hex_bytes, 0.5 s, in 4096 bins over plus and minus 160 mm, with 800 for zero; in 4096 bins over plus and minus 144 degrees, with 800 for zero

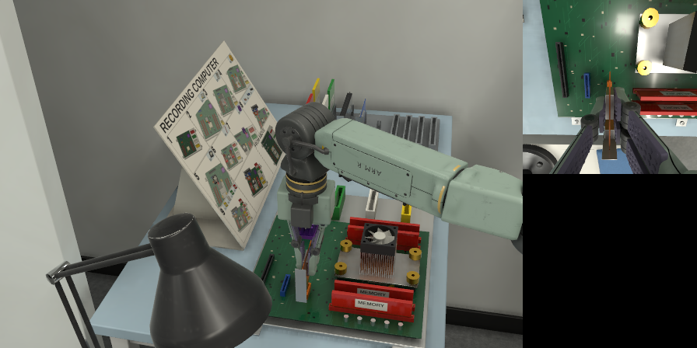R 39 710 837, -1 100 -1, 97 1 -25, 9. Base. Camera 809, -3 54 84, 100 5 0

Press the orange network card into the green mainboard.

8007F08C1800800800FFF800800800
